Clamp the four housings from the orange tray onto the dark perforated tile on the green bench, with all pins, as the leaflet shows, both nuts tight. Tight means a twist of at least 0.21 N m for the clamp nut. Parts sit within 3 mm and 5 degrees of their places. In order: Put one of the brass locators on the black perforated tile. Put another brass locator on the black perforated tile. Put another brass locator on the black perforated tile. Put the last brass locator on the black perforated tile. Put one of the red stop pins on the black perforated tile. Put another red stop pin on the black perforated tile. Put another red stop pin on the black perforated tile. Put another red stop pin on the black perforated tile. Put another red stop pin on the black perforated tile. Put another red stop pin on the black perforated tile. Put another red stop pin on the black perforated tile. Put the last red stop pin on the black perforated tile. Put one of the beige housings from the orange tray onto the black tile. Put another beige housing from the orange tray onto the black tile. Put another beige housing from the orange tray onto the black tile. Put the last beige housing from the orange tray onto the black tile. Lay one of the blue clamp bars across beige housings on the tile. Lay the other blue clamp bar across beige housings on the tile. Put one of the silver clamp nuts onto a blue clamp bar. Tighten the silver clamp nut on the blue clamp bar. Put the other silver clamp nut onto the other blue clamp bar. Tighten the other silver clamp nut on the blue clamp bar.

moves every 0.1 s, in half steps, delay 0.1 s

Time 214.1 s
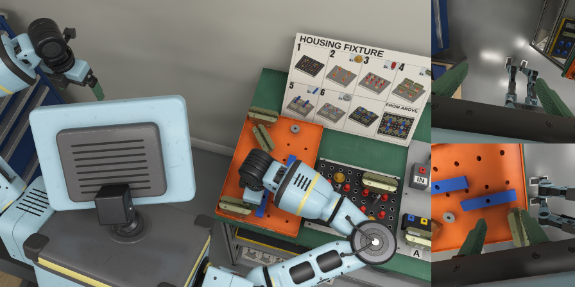C563 R500797351500600500473500404057e564746313 L390737407500600501594500467110e327702366

R445524493
R468530496
R488528498
R498516500
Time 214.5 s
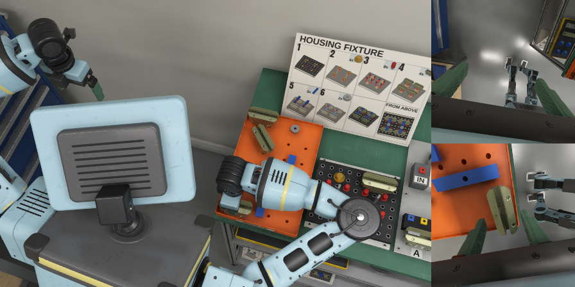C563 R490803350500600500473500404057e561748321 L390736407500600501594500467110e327701366

hold
R500500500
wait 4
R502502500
hold
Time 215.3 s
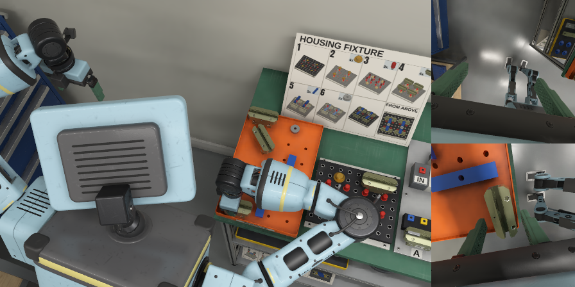C563 R490804350500600500473500404057e561748320 L390736407500600501594500467110e327701366

hold
hold
R502512500500500500496
R502524500
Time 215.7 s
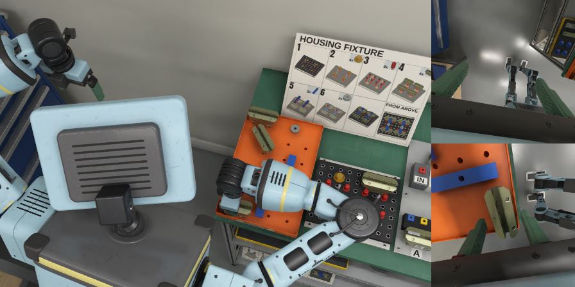C563 R490805350500600500473500404057e561749320 L390736407500600501594500467110e327701366

R502532500
R500534500
R500524500
R500512500
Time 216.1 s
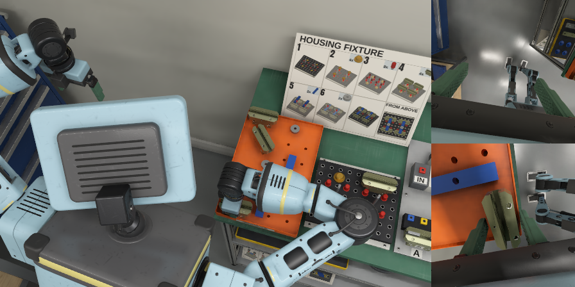C563 R490812350500600500473500404053e561753321 L390736407500600501594500467110e327701366

R500504500
hold
R500500500500500500460
R500500500500500500460
R500500500500500500460
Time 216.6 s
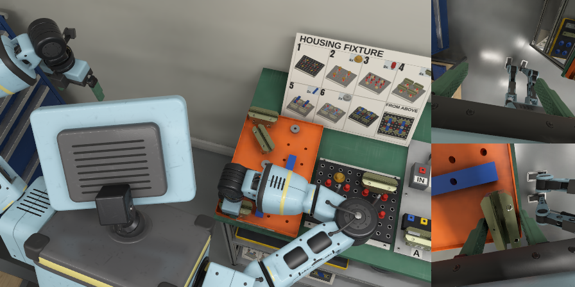C563 R490812350500600500473500404044e561753320 L390736407500600501594500467110e327701366

R500500500500500500460
hold
hold
R500482500e500482498
R502464500
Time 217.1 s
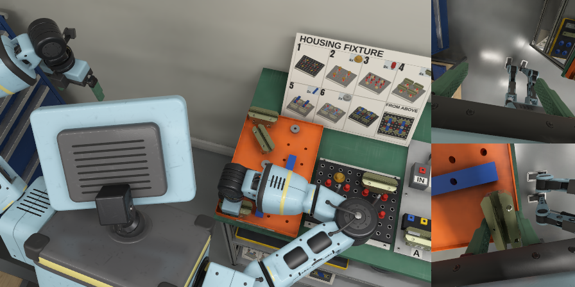C563 R491812350500600500473500404041e561752320 L390736407500600501594500467110e327702366

R512456500
R527456498
R555470495
R582486491
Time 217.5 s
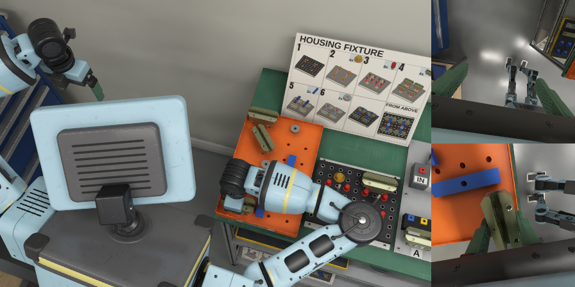C563 R495803350500600500473500404041e565749313 L390736407500600501594500467110e327701366

R605492488500502498500
R619490488e532508385
R623490488
R623490488
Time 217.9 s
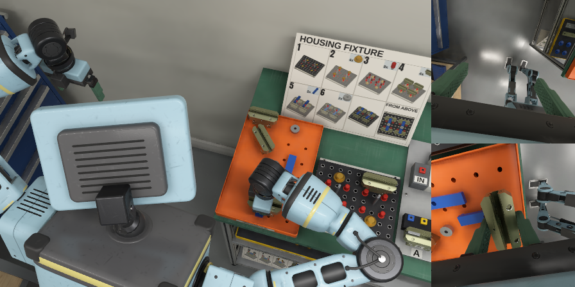C563 R518801347500600500472500404041e571751288 L390736407500600501594500467110e327701366

R625490487500502500500
R625488487
R625490489500502498500
R623490488
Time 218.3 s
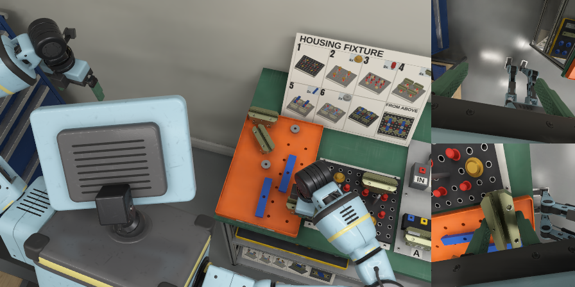C563 R546799344499600500471500404041e572755271 L390736407500600501594500467110e327701366

R623488488
R623490488
R614490489500502498500
R600494491
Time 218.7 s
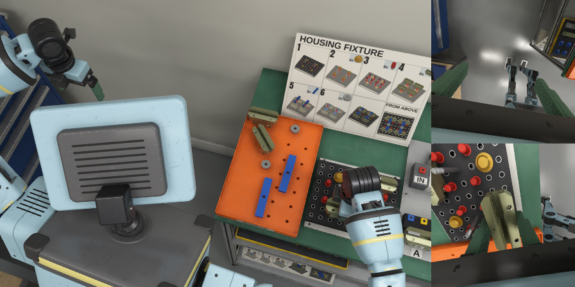C563 R572797341499600500471500404041e571756265 L390736407500600501594500467110e327701366

R577508494
R555524497
R530532500
R510530501
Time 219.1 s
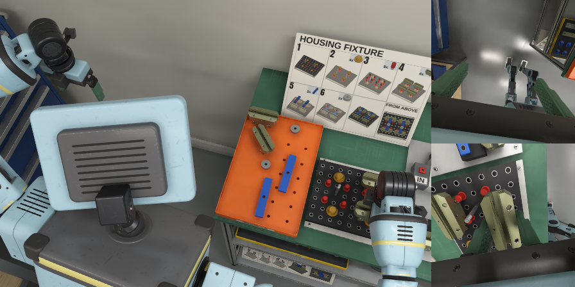C563 R588801339500600500470500405041e571757265 L390736407500600501594500467110e327701366

R500518502
hold
R500498500
hold
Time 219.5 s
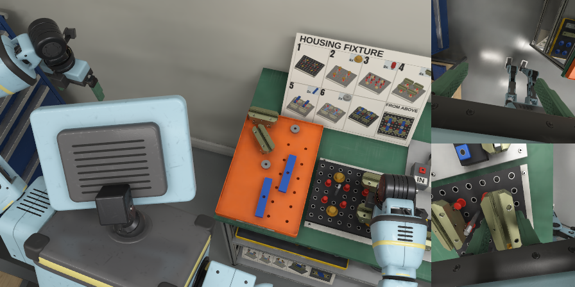C563 R588804339500600500470500405041e571757265 L390736407500600501594500467110e327701366

hold
R500500500
R502502498500500502500
R502504498
R500506500
R498508500
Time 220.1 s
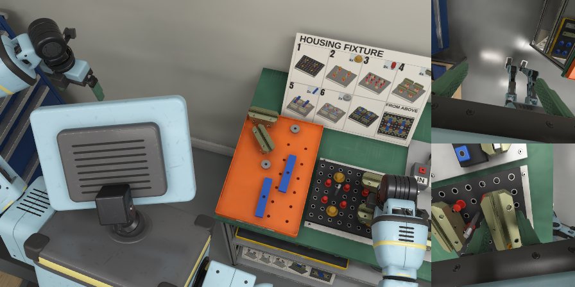C563 R589805339499600500470500405041e571757265 L390736407500600501594500467110e327701366

R498508500
R500508500
R500508500
R500508500
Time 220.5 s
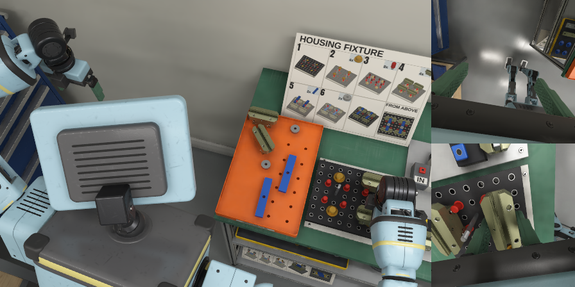C563 R588808339499600500470500405041e571757264 L390736407500600501594500467110e327701366

R500508500
R500508500
R500508500
R500508500
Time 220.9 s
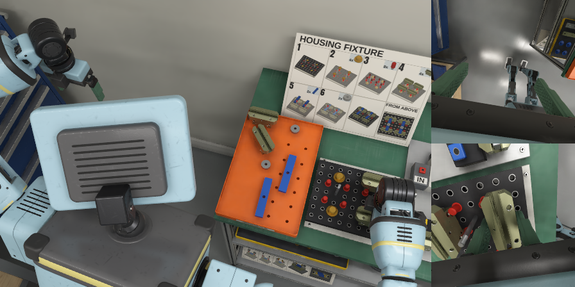C563 R588810339499600500470500405041e571758264 L390736407500600501594500467110e327701366

R498506500
R498502500
hold
hold
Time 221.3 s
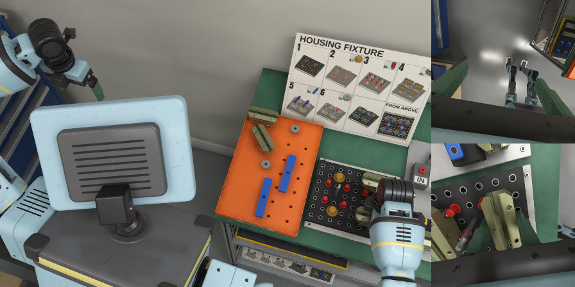C563 R588811339499600500470500405041e571758264 L390736407500600501594500467110e327701366

R500502500500500500514
R500502500500500500513
hold
hold
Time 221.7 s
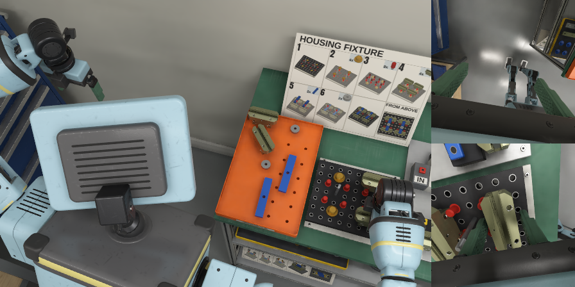C563 R588811339499600500470500405054e571758264 L390736407500600501594500467110e327701366

R500490500
R500474500
R500454500
R500438502
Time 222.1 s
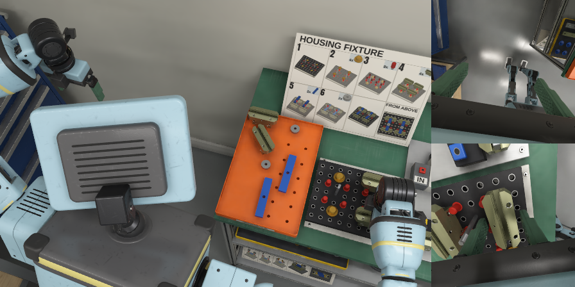C563 R588806339499600500470500405054e571757264 L390736407500600501594500467110e327701366

R491440509500504500500
R475456521500508500500
R454476538498514500500
R436492558498520500500
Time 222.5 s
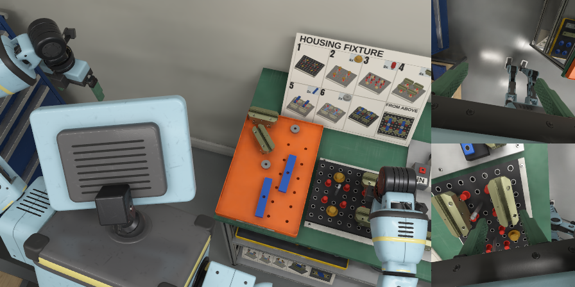C563 R583796344500600500464500407054e571756269 L390736407500600501594500467110e327701366

R422500570500524500500
R415502575500528500500e503492567
R411504577500528500500e498490574
R411502577500528500500e495490580
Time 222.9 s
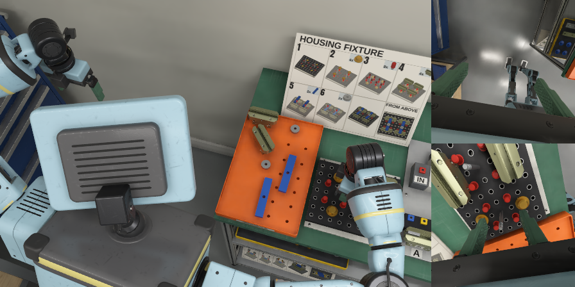C563 R565796360500600500446500416054e572755285 L390736407500600501594500467110e327701366

R409504578500530502500
R411502579500530500500
R413500579502528500503
R411504577502528500500
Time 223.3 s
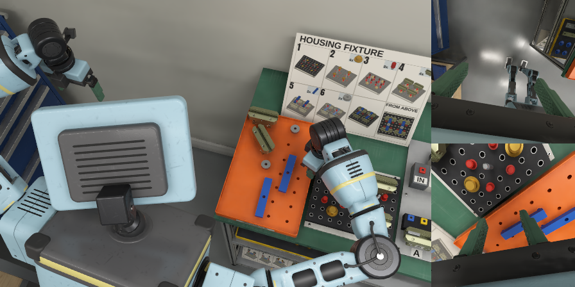C563 R545796377500600500429500429054e568753305 L390736407500600501594500467110e327702366

R411504579500528500500e461494594
R411502579500528500500e453490593
R413502575502528500500e450492584
R420504568502526500500e447498580
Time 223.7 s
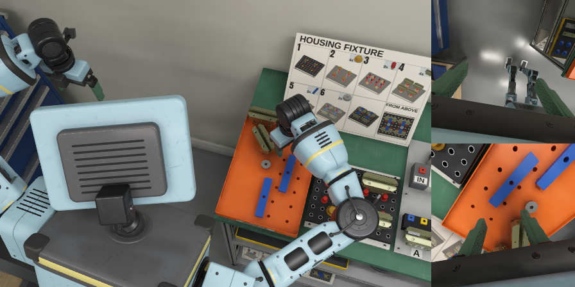C563 R526797395500600500415500447057e558752326 L390736407500600501594500467110e327701366

R431508559500522500500e448500568
R447518545500516500500e459506549
R466528530502510500500e474510531
R484532514502506500500
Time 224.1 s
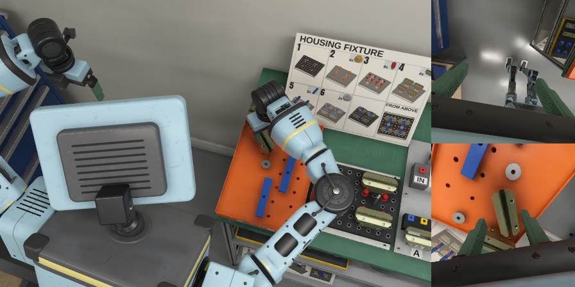C563 R514801405500600499409500458057e549753337 L390736407500600501594500467110e327701366

R495522505
hold
hold
hold
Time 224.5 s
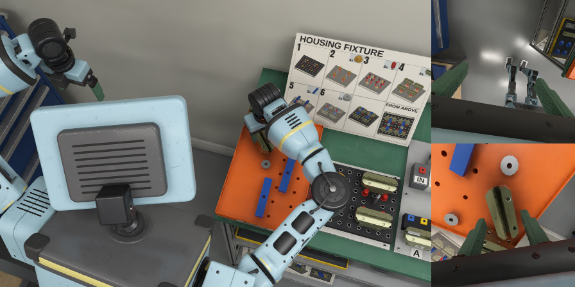C563 R513804406500600500409500459057e549754338 L390736407500600501594500467110e327701366

R500512500500500500496
R500526500
R500534498
R500532498
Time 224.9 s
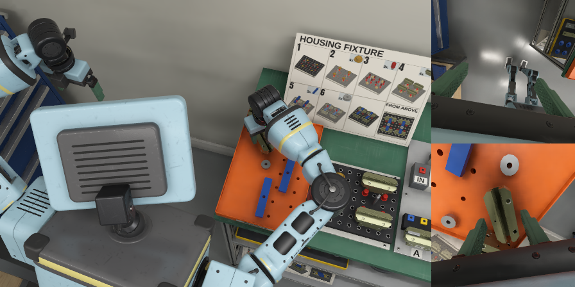C563 R513808406500600500409500459057e549757338 L390736407500600501594500467110e327701366

R500524500
R500514500
R500506500
hold
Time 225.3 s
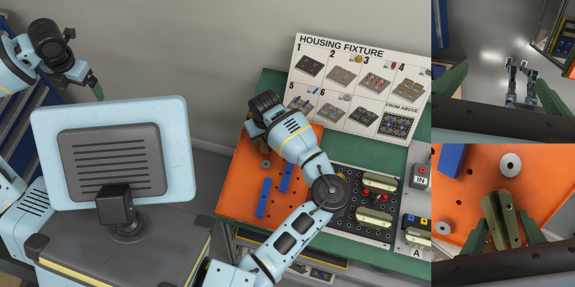C563 R513812406500600500409500459053e549759338 L390736407500600501594500467110e327701366

R500500500500500502460
R500500500500500502460
R500500500500500500460
hold
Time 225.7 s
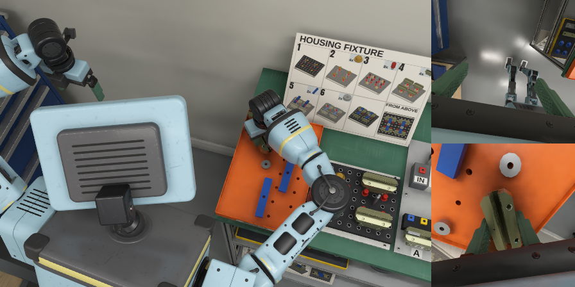C563 R513812406500600500409500459041e549759338 L390736407500600501594500467110e327701366

hold
hold
R500482500
R502466500500498500500
R509454495500496500500
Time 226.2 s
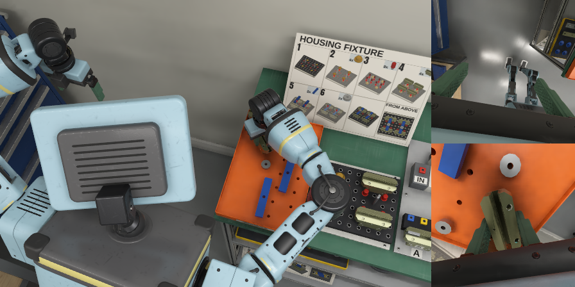C563 R513809406500600500409500459041e549757338 L390736407500600501594500467110e327701366

R520454489500492500500
R541466477500482500500e524480473
R563482466500474500500e539490453
R585488453500466500500e546494440
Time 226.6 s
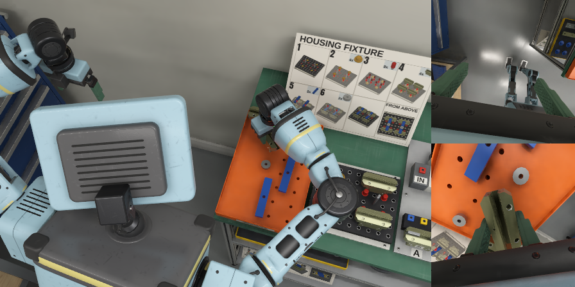C563 R522802401500600500415500447041e554754331 L390736407500600501594500467110e327701366

R598486447500458500500e550498426
R600484445500456500500e544496427
R603486443498458500500e538496428
R605484443500456500500
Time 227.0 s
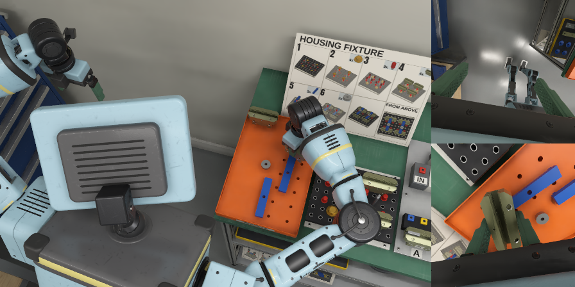C563 R544799389500600500436500423041e564753315 L390736407500600501594500467110e327701366

R600488445500456498500
R592488450500462498500
R581492456500466500500
R561508466498474500500
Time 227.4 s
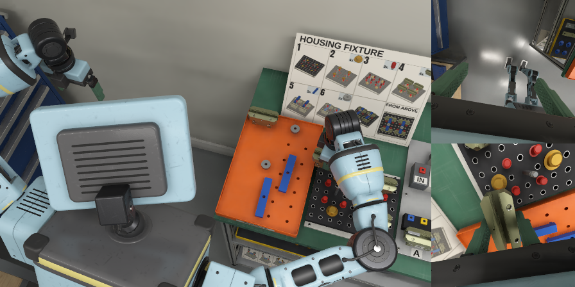C563 R564797377500600500462500408041e569754302 L390736407500600501594500467110e327701366

R543526478498482498500
R522532489500490498500
R507528495
R500514500
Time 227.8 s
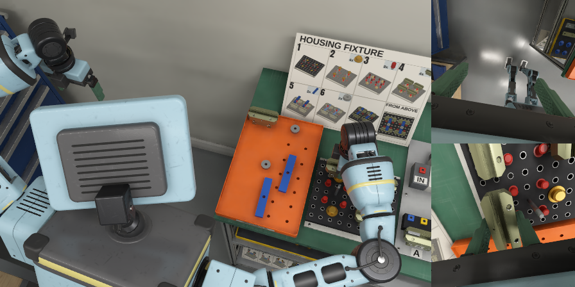C563 R570804374500600500470500405041e570757298 L390736407500600501594500467110e327701366

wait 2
R498498500
hold
R500500500500500502500
R502502500
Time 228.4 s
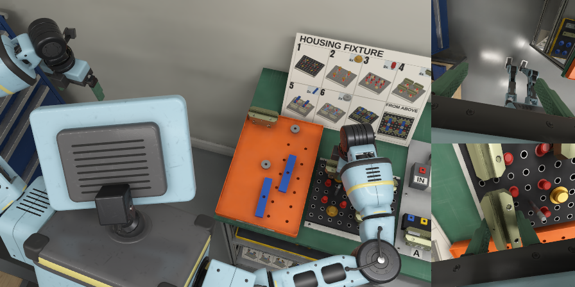C563 R570804374500600500470500405041e570757298 L390736407500600501594500467110e327701366

R500506500
R498508500e501496496
R500508500
R500506500
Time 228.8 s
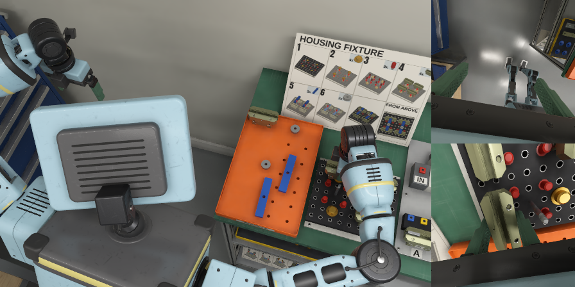C563 R570806374500600500470500405041e570757298 L390736407500600501594500467110e327701366

R500508500
R500508500
R500508500
R498508500
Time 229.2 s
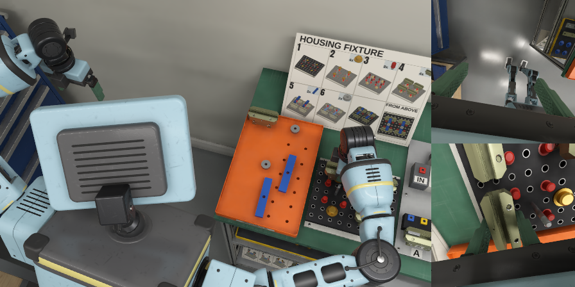C563 R570808374500600500470500405041e570758298 L390736407500600501594500467110e327701366

R498508500
R500508500
R500508500
R500506500
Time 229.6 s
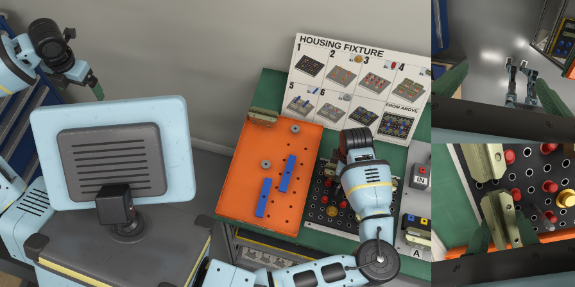C563 R570811374500600500470499405041e570758298 L390736407500600501594500467110e327701366

hold
R500500498
hold
hold
R500502500500500500514
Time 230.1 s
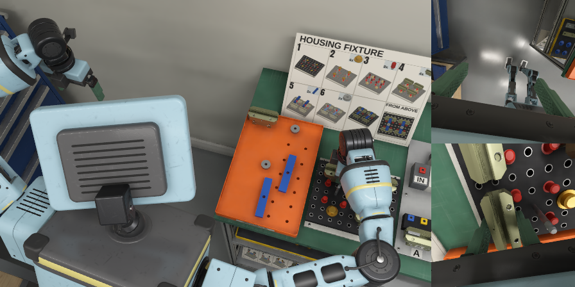C563 R570811374500600500470500405041e570758297 L390736407500600501594500467110e327701366

R500502500500500500513
hold
hold
R500498500
R500482500
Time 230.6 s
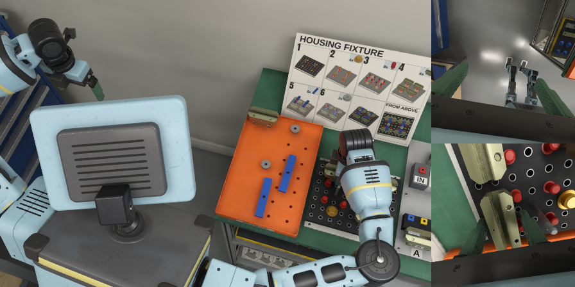C563 R570811374500600500470500405054e570759297 L390736407500600501594500467110e327701366

R500462500
R498446502
R495440505
R481454518
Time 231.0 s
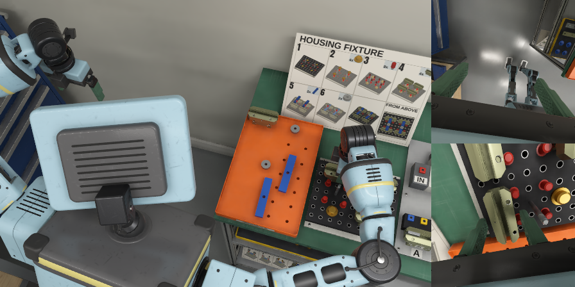C563 R570802374500600500470500405054e570756298 L390736407500600501594500467110e327701366

R463474533e489486537
R442490555e482486556 Le500502500
R426498571
R417502578
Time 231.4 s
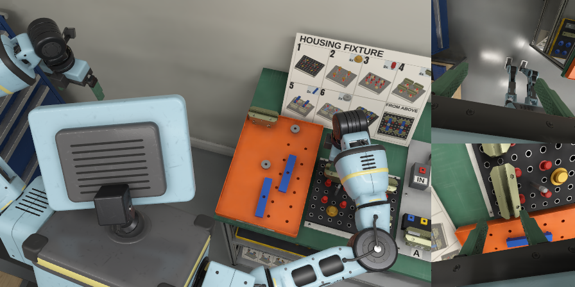C563 R560798384500600500470499405054e566753310 L390737407500600501594500467110e327702366

R412496583502500500503
R410502583
R410502583500500500500e442494587
R412502583e432486588
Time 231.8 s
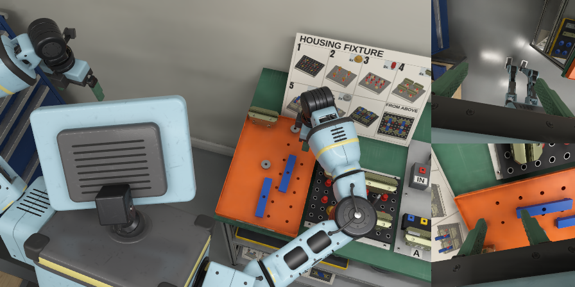C563 R541797402499600500470500405057e555753330 L390736407500600501594500467110e327702366

R414500581
R417498578
R424504568
R438512558
